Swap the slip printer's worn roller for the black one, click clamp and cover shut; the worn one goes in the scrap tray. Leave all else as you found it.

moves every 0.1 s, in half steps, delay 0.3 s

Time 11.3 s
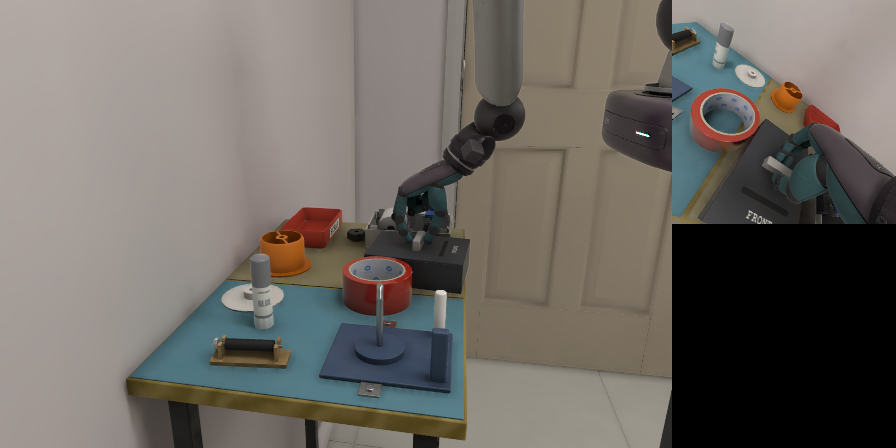C519 R537581464498600501405498532027t515526624i522568626m505568625r490542557l478541552e556444440

R535442604501492504500r500500502l501499503
R541466622501492504500r500500502
R546488631501492504500r500500502
R546500631500492503500r500500502l500500501e525516602
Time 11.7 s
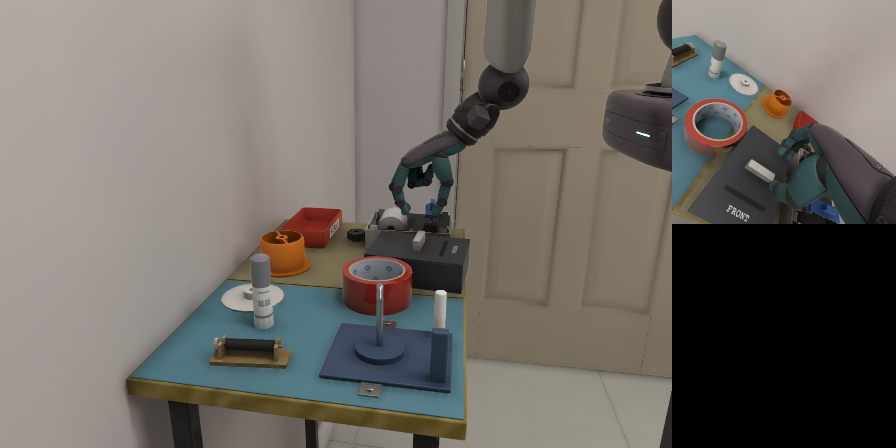C519 R539569470497600501404497529037t515521624i523573625m506573625r490541562l478539557e569431448

R542516618500492503500
R538530601500492503500
R528540569
R516540542501496501500
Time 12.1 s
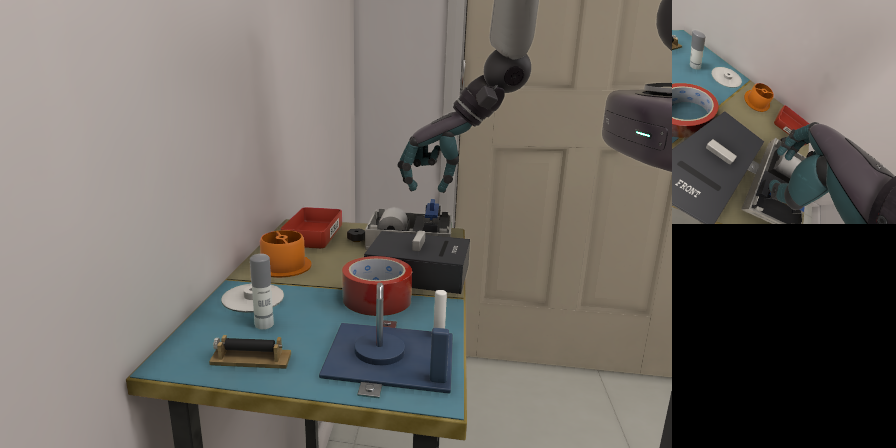C519 R545566490495600501403495525037t515521624i523573625m506573625r490541565l479539559e574432464

R509528519
hold
hold
hold
